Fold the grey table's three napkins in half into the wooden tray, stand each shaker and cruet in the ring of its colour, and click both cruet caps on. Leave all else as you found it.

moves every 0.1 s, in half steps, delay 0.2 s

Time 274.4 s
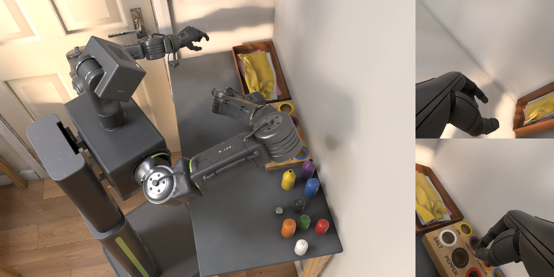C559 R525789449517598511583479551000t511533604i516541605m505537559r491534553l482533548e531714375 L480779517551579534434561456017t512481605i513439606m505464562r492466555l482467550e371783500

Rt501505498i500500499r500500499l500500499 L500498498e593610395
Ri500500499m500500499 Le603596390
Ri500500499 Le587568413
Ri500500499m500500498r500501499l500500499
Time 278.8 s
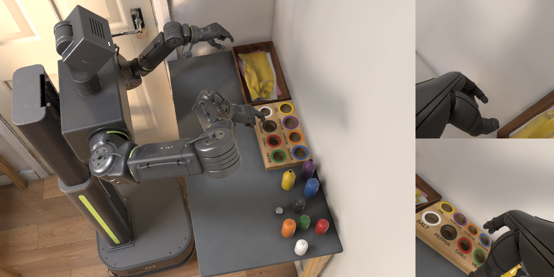C559 R518789436520598504596479516081t512488603i520586605m505588606r492535555l482533548e496714365 L502779516560579512423562484017t512481605i513439606m505464562r492466555l482467550e404811509

R516500421500500502500t500511501m500494500e482500420
R522500399t501507500i500497498m500495500e472502397
R527500388t501503499i500496499m500495500e463506385
R529500384500500502500t500503498i500497499e456530370
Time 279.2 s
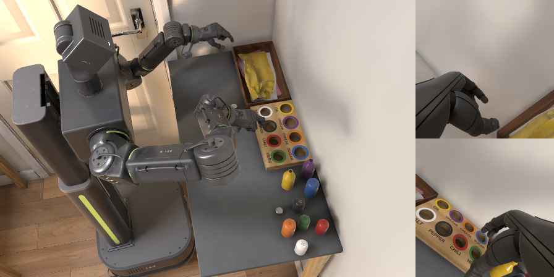C559 R519789430520598504597480516063t512501606i520576607m505576606r492534555l482533550e494714358 L502779517560579512423562484017t512481605i513439606m505464562r492466555l482467550e404811509

R531500384t500501500i500497500e449558362
R533502384498500502500t500499500i501500500e439578359
R533502384498500502500t500505500i500497500m500497499r500500499l501500499e430590370
R535502382498500502500t500502500i500499500m501500500r500500501l501500500
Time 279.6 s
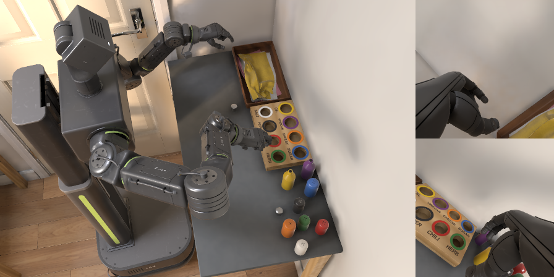C559 R524789412519598504597481516054t513505605i520572605m505572606r492534555l482533550e488718338 L502779516560579512423562484017t512481605i513439606m505464562r492466555l482467550e404811509

R537502385498500502500t500504500i500497500m500498500r500500499
R537502385498500502500t500499500i500501500m500502500r500500501e422548424
R539504385498500504500m500501500
R543504383
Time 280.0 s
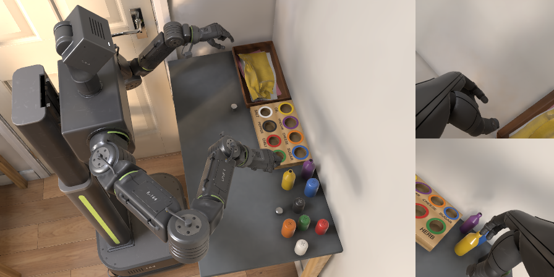C559 R530790394517598503597482517051t513508605i520571605m505571605r492534556l482533550e476730319 L502779516560579512423562484017t512481605i513439606m505464562r492466555l482467550e404811509

R545506383500500504500
R547508385500500504500
R549512388500500504500
R551514390498500504500
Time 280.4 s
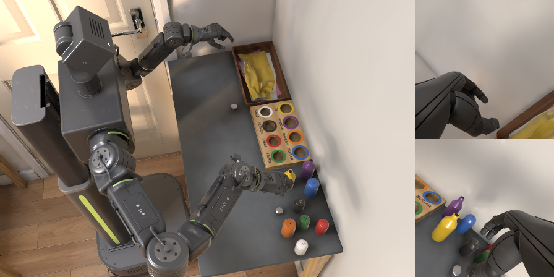C559 R537791375515599503597485517052t513507605i520572605m505571605r492534556l482533550e464736309 L502779516560579512423562484017t512481605i513439606m505464562r492466555l482467550e404811509

R552518396498500504500
R552524404498500506500
R551536412497502508500
R548544426497502510500
